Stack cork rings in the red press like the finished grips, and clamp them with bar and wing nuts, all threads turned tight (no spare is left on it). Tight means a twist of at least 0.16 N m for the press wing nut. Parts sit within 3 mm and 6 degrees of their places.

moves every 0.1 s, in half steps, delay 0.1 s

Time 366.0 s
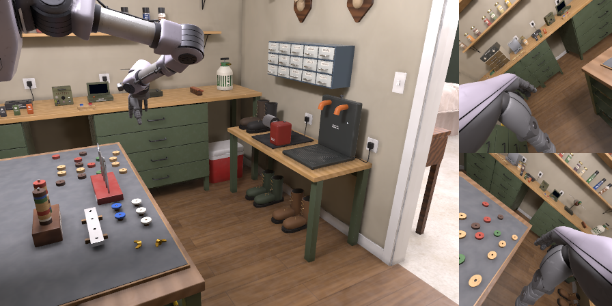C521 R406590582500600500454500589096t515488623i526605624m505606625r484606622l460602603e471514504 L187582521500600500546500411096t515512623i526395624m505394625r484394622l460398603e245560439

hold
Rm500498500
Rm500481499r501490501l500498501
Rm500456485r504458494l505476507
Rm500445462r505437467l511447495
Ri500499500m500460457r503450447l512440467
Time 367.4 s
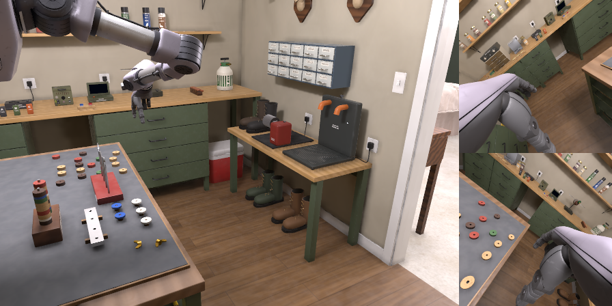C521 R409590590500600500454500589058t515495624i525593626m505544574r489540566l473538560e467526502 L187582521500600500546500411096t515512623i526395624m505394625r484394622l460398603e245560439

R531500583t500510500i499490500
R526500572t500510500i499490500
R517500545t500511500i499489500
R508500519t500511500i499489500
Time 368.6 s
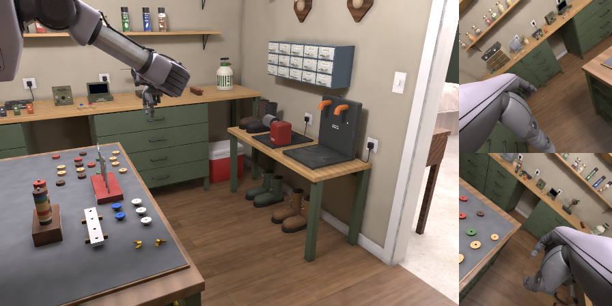C521 R413590606500600500452500588022t515520624i522569625m505544574r489540566l473538559e457539509 L187582517500600500547500412096t515512623i526395624m505394625r484394622l460398603e247560436

Rt500501501i500503501m500500501r500500501 B487487522
Rm500500501r500500501l500500501 B484485527
B482483531
B480480536
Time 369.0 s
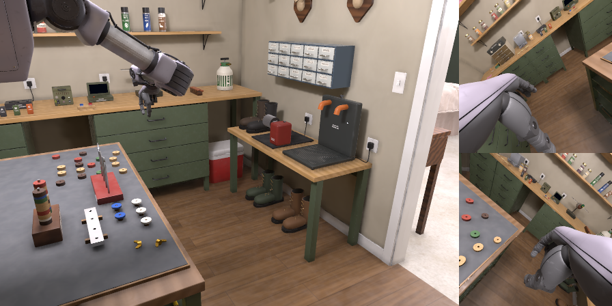C521 R408590607500600500446500584022t515521625i523572626m505544574r489540566l473538559e460539515 L190582501500600500554500416096t515512623i526395624m505394625r484394622l460398603e256560425

B477477540
B475474544
B473472549
B471470552
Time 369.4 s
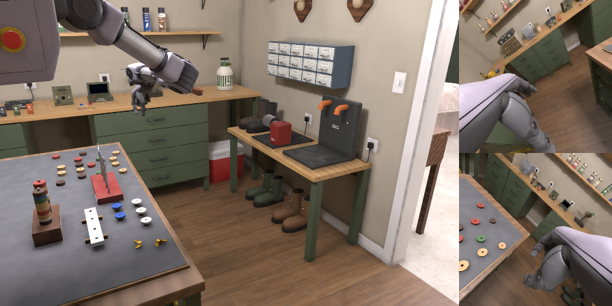C521 R400590610500600500435500576022t515521625i523572626m505544574r489540566l473538560e463539525 L198582475500600500565500424096t515512623i526395624m505394625r484394622l460398603e274560409

B469468555
B467466559
B465463563
B463461567
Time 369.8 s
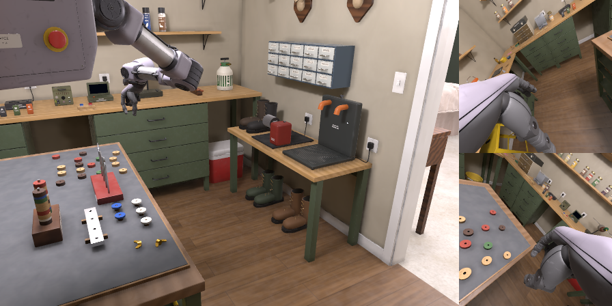C521 R388590611500600500422500563022t515521625i523572626m505544574r489540566l473538560e466539539 L214582442500600500578500437096t515512623i526395624m505394625r484394622l460398603e300560390

B462460569
B461459571
B459456575
B458455576
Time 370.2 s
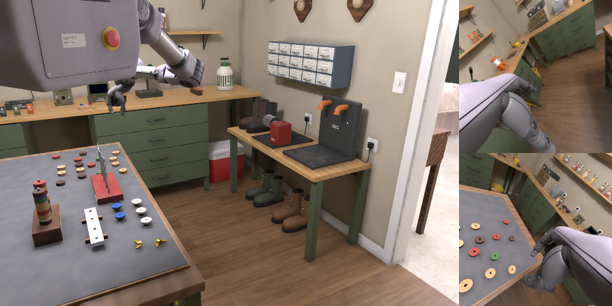C521 R374590609500600500410500544022t515521625i523572626m505544574r489540566l473538560e465540556 L241582406500600500590500455096t515512623i526395624m505394625r484394622l460398603e336560375

B457454578
B456453581
B455452582
B454449585
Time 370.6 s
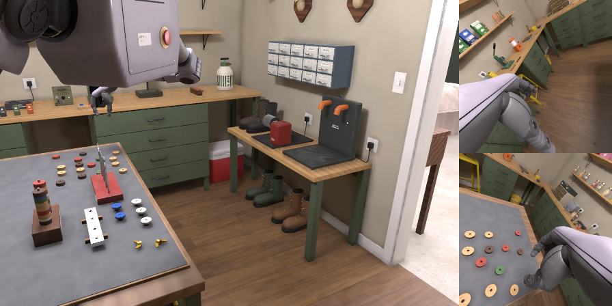C521 R359590604500600500402500521022t515521625i523572626m505544574r489540566l473538560e461540574 L279582374500600500598500478096t515512623i526395624m505394625r484394622l460398603e379560367

B454449585
B453449586
B453450586
B453448587
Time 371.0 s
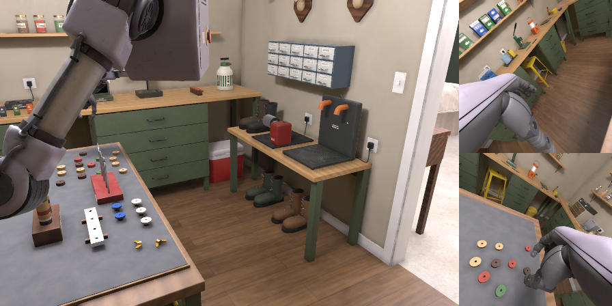C521 R345590594500600500400500495022t515521625i523572626m505544574r489540566l473538560e451540592 L327582352500600500600500505096t515512623i526395624m505394625r484394622l460398603e426560371

B453449586
B453449585
B453449586
B454449586
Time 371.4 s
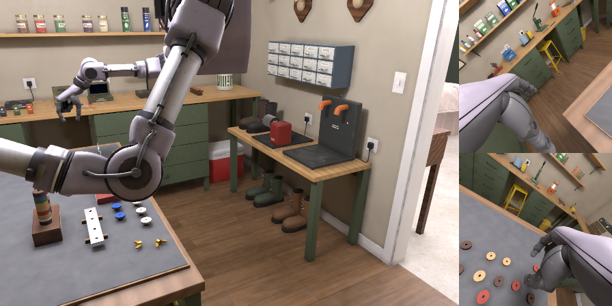C521 R334590582500600500405500470022t515521625i523572626m505544574r489540566l473538560e437540607 L379582343500600500595500530096t515512623i526395624m505394625r484394622l460398603e470560387

B454450585
B455451583
B456453580
B457454579
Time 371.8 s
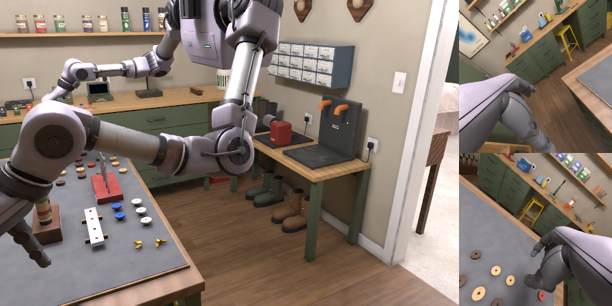C521 R327590567500600500415500447022t515521625i523572626m505544574r489540566l473538560e420540617 L430582347500600500585500553096t515512623i526395624m505394625r484394622l460398603e507560412

B458455577
B460457573
B460458572
B462460568
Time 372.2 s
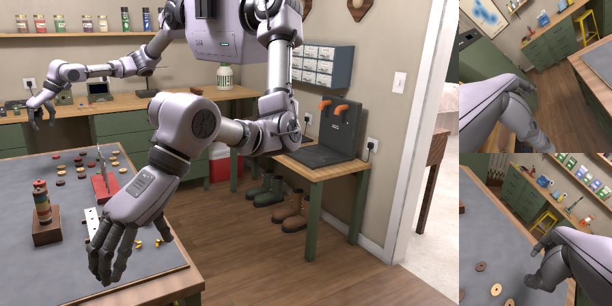C521 R324590553500600500429500429022t515521625i523572626m505544574r489540566l473538560e403539622 L474583362500600500571500571096t515512623i526395624m505394625r484394622l460398603e534560442

B463461567
B465463563
B467465560
B469468556
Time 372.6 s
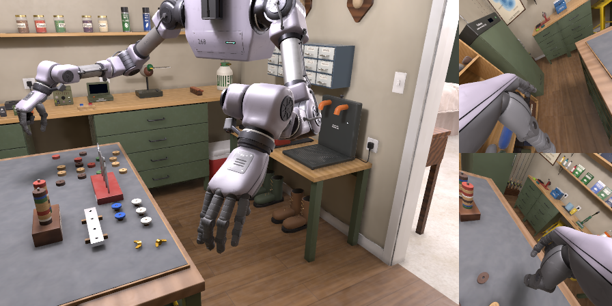C521 R323590540500600500445500417022t515521625i523572626m505544574r489540566l473538560e388539624 L508582382500600500555500583096t515512623i526395624m505394625r484394622l460398603e551560473

B472471550
B473473547
B476476543
B478478539
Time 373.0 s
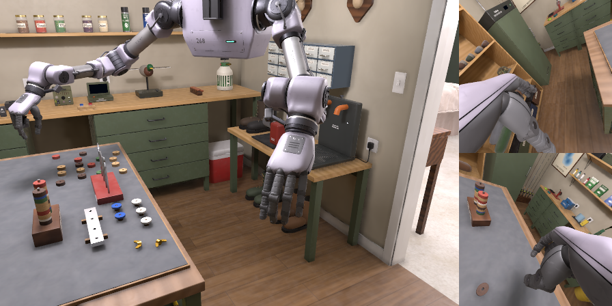C521 R325590531500600500457500409022t515521625i523572626m505544574r489540566l473538560e377539623 L531583402500600500543500590096t515512623i526395624m505394625r484394622l460398603e560560498

B480480535
B483483530
B485486525
B488489520
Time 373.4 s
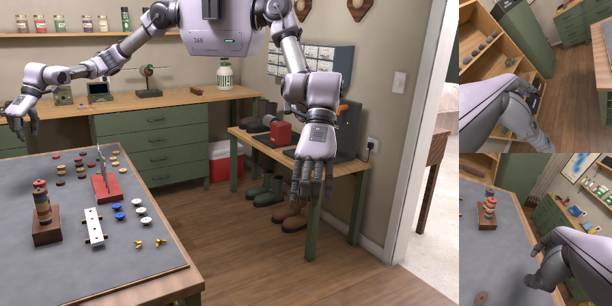C521 R326590525500600500466500406022t515521625i523572626m505544574r489540566l473538560e369539622 L544582416500600500534500594096t515512623i526395624m505394625r484394622l460398603e564560514

B491491516
B494494512
B496496507
hold
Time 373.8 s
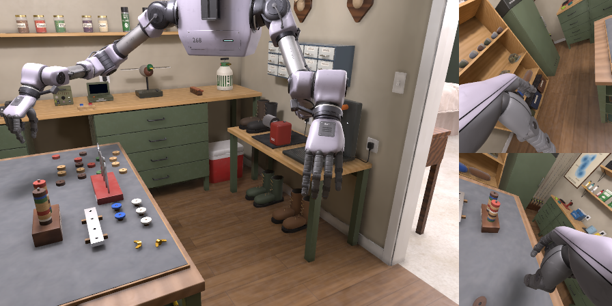C521 R327590522500600500470500405022t515521625i523572626m505544574r489540566l473538560e366539621 L549582422500600500530500595096t515512623i526395624m505394625r484394622l460398603e565560521

hold
hold
hold
hold
R509518513499490494500
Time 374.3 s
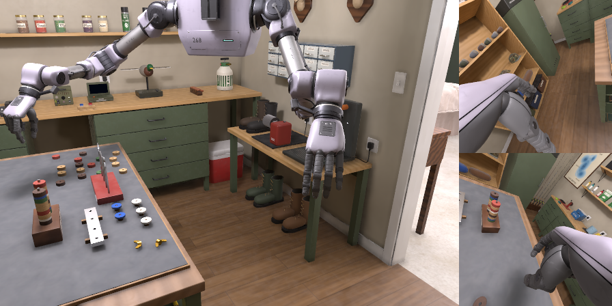C521 R327590522500600500470500405022t515521625i523572626m505544574r489540566l473538560e366539621 L548582422500600500530500595096t515512623i526395624m505394625r484394622l460398603e565560521

R519536526499480490500
R526550538499474486500
R530556541498470482500
R533560543500468480500
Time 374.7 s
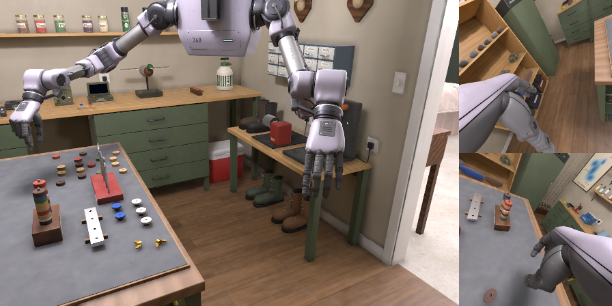C521 R332599529508600500485501401022t515521625i523572626m505544574r489540566l473538560e365535625 L548582422500600500530500595096t515512623i526395624m505394625r484394622l460398603e565560521

R531560543502468482500
R532560541502468482500
R532560541502468482500
R532560541504468481500
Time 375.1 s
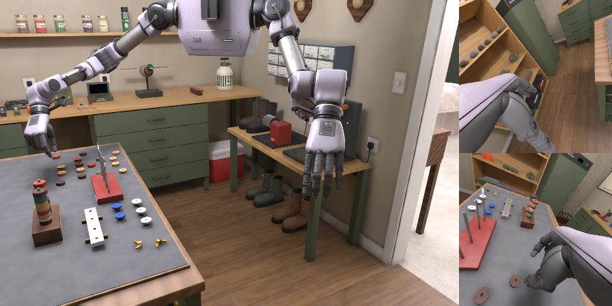C521 R340612538522598505510502400022t515521625i523572626m505544574r489540566l473538560e367540623 L548582422500600500530500595096t515512623i526395624m505394625r484394622l460398603e565560521

R535560543506466483500
R534560541506466483500
R532558539508468483500
R530550533508472485500
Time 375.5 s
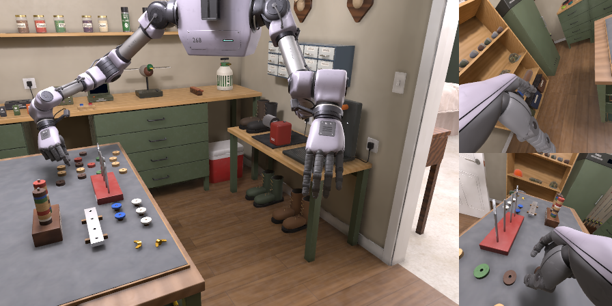C521 R347625548532594515534503406022t515521625i523572626m505544574r489540566l473538560e373549615 L548582422500600500530500595096t515512623i526395624m505394625r484394622l460398603e565560521

R523538528507476489500
R514524517506486495500
R505510506
hold
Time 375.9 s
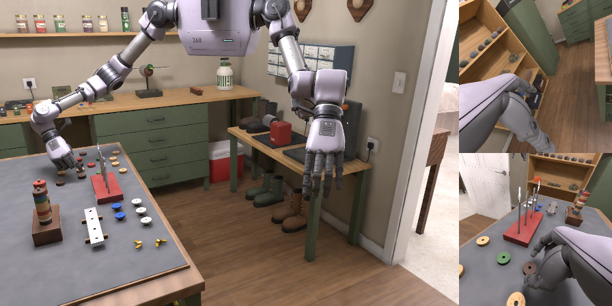C521 R352632553536590523547504412022t515521625i523572626m505544574r489540566l473538560e375553609 L548582422500600500530500595096t515512623i526395624m505394625r484394622l460398603e565560521

R498500500500500500500
hold
hold
R503514494
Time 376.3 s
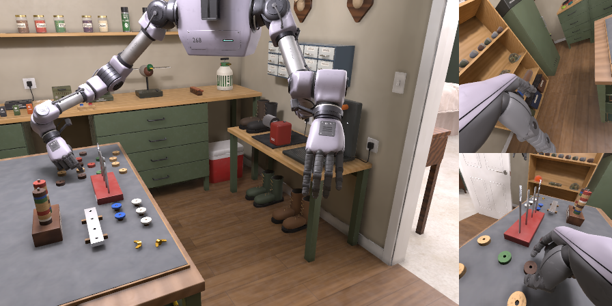C521 R352632553536590523547504412022t515521625i523572626m505544574r489540566l473538560e375553608 L548582422500600500530500595096t515512623i526395624m505394625r484394622l460398603e565560521

R507526487
R509530489
R504526496t500504500i500496500
R500518498t500507500i499493500
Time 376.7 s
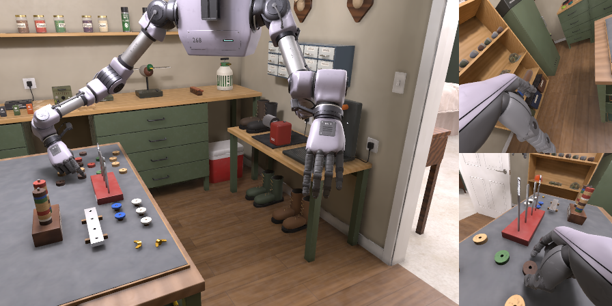C521 R353637551536590523547504412022t515521625i523572626m505544574r489540566l473538560e378556602 L548582422500600500530500595096t515512623i526395624m505394625r484394622l460398603e565560521

R498510498t500507500i499493500
Rt500503499i500497499
R500502500t500505498i499494498r500500499
Rt500509498i499490497m500500497r500500497l500500498
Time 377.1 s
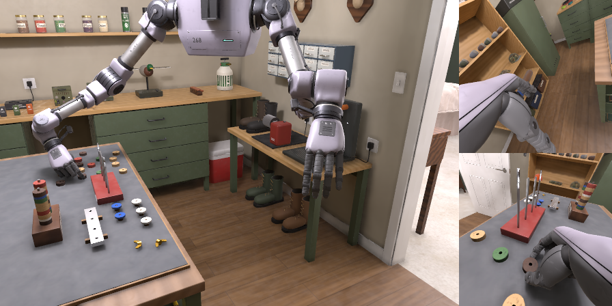C521 R353639551536590523547504412015t515525625i522567626m505544574r489540566l473538560e378556600 L548582422500600500530500595096t515512623i526395624m505394625r484394622l460398603e565560521

Rt501512497i499488496
Ri499489497m500500497r500500497l500500497
Rt502512497i499489497m500500497r500500497
Rm500500497r500500497l500500498
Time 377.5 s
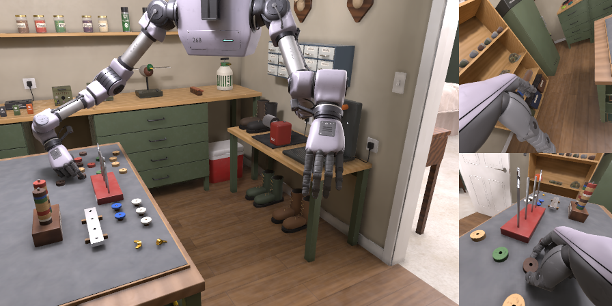C521 R353639551536590524547504412013t514526624i522566625m505544571r489540563l473538557e378556600 L548582422500600500530500595096t515512623i526395624m505394625r484394622l460398603e565560521

Rm500500497r500500497l500500498
hold
R500492500m500500497r500501497l500500498
R500482500
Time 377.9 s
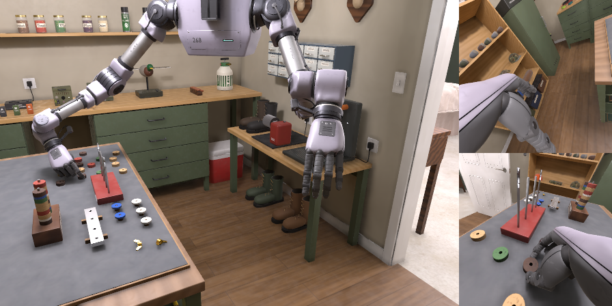C521 R353639551536590523547504412013t515527624i522566625m505544567r489540559l473538555e378556601 L548582422500600500530500595096t515512623i526395624m505394625r484394622l460398603e565560521

R500466500m500500497r500501498l500501498
R506450495
R520440478m500501498r500501499l500501498
R536436458
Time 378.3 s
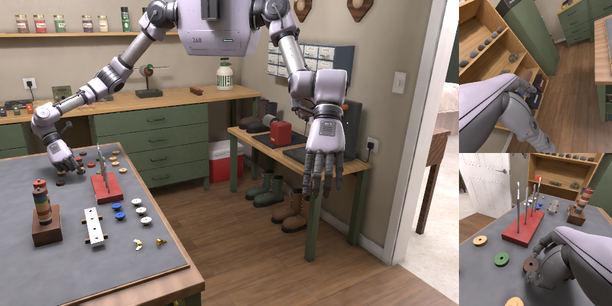C521 R354630550535591524547505412013t515527624i522566625m505544564r488541557l473539552e376553610 L548582422500600500530500595096t515512623i526395624m505394625r484394622l460398603e565560521

R549442445
R552448440r500501499l500501499
R556450438
R554450438
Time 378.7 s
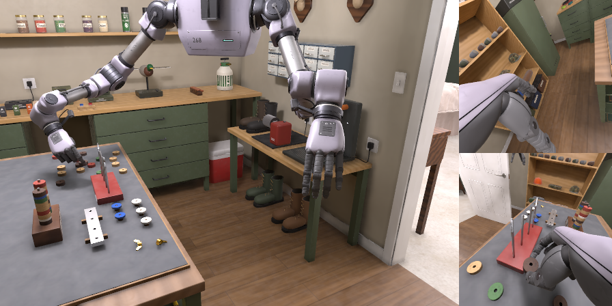C521 R364618538535591524547505412014t515527624i522566625m505545563r488542556l472539551e377554611 L548582422500600500530500595096t515512623i526395624m505394625r484394622l460398603e565560521

R554450436
R554450438
R554450438
R552452440
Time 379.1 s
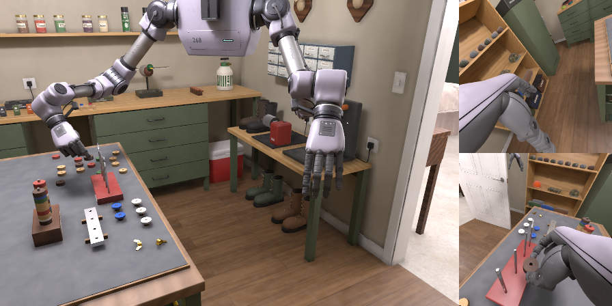C521 R376607524535591524547505412014t515527624i522566625m505545563r488543555l472540551e382559604 L548582422500600500530500595096t515512623i526395624m505394625r484394622l460398603e565560521

R545456447
R534466460
R520482478
R505498493
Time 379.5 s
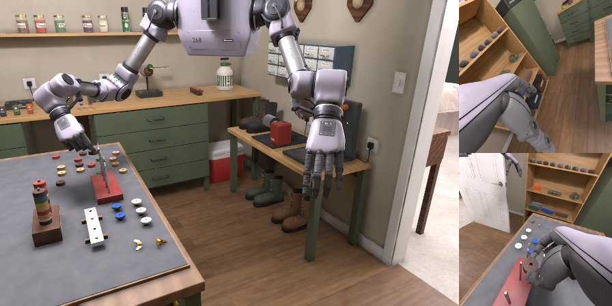C521 R385598514535591523547504412014t515527624i522566625m505545563r488543555l472540551e386562597 L548582422500600500530500595096t515512623i526395624m505394625r484394622l460398603e565560521

hold
hold
hold
R513502509
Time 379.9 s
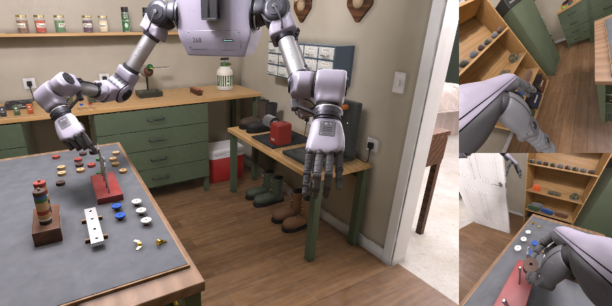C521 R385599514535591523547504412014t515527624i522566625m505545563r488543555l472540551e386562597 L548582422500600500530500595096t515512623i526395624m505394625r484394622l460398603e565560521

R526504515
R526510515
R515512510
R507514505
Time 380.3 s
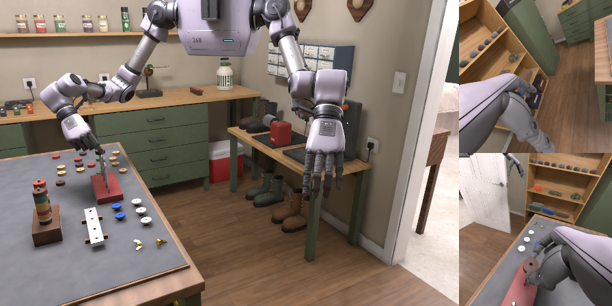C521 R390600517535591523547504412014t515527624i522566625m505545563r488543555l472540551e388564601 L548582422500600500530500595096t515512623i526395624m505394625r484394622l460398603e565560521

R502516502
R500518500
R500522500
R500532500
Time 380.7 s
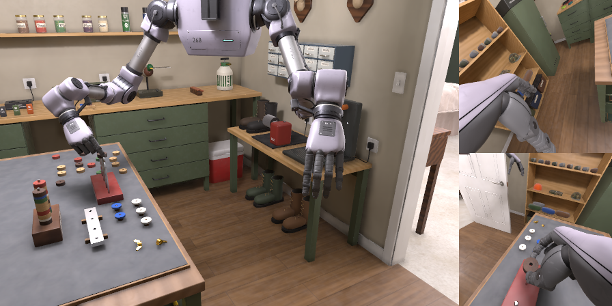C521 R390604517536590523547504412014t515527624i522566625m505545563r488543555l472540551e390565600 L548582422500600500530500595096t515512623i526395624m505394625r484394622l460398603e565560521

R500544500
R500562500
R500576500
R500582500
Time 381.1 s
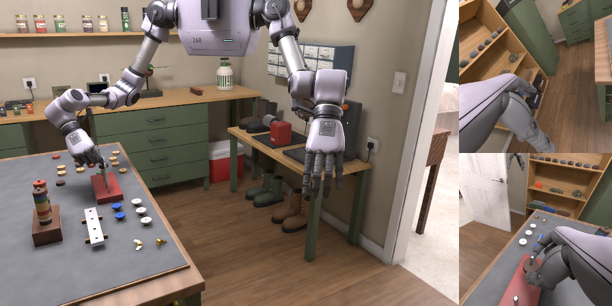C521 R390617517536590524547504412013t515527624i522566626m505545563r488543555l472540551e395568598 L548582422500600500530500595096t515512623i526395624m505394625r484394622l460398603e565560521

R500578500
R500562500
R500540500t502508498i499491497
R500522500t501503499i500497499
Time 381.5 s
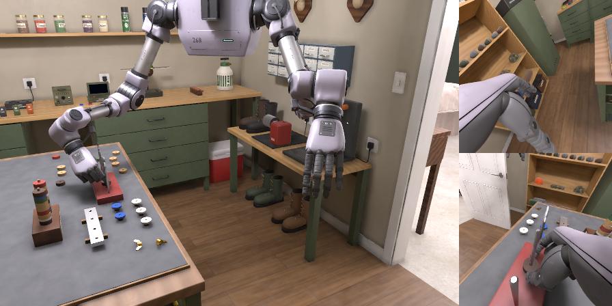C521 R390631517536590524547504412014t515527624i522566625m505545563r488543555l472540551e399569593 L548582422500600500530500595096t515512623i526395624m505394625r484394622l460398603e565560521

R500510500t500499500i500501500
hold
Ri500501500
R500500500t500499500i500501500
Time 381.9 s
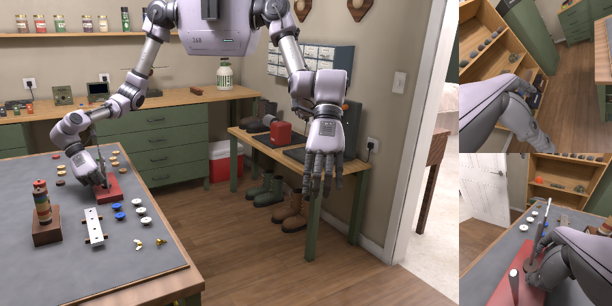C521 R390632517536590523547504412016t515525624i522568626m505545563r488543555l472540551e399569593 L548582422500600500530500595096t515512623i526395624m505394625r484394622l460398603e565560521

Rt500497500i500503500
Rt500496500i500504500
Rt500497500m500499503r500499503l500499502
Rm500500506r500498506l500499504
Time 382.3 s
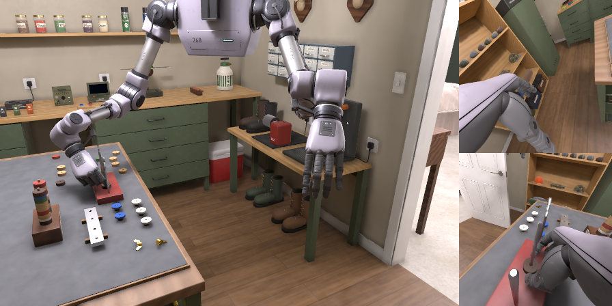C521 R390632517536590523547504412021t514522624i523572626m505544564r488542556l472539551e399569593 L548582422500600500530500595096t515512623i526395624m505394625r484394622l460398603e565560521

R487492493m500500506r500497507l500499505
R466482483m500500506r500499506l500499505
R442472486m500499505r500500504l500499504
R426468500r500500503l500499503
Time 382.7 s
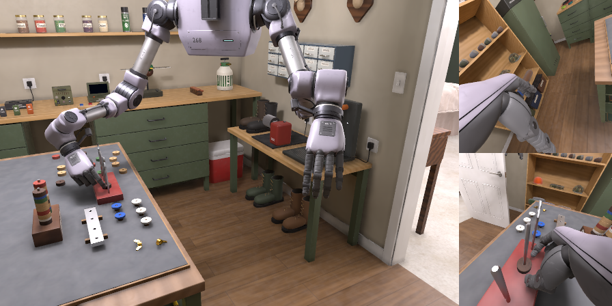C521 R383629515536591523547504412022t514521624i523572626m505544572r489540564l473538557e395567589 L549582422500600500530500595096t515512623i526395624m505394625r484394622l460398603e565560521

R431480531m500500502
R447498566l500500501
R463512590m500500501
R468514596
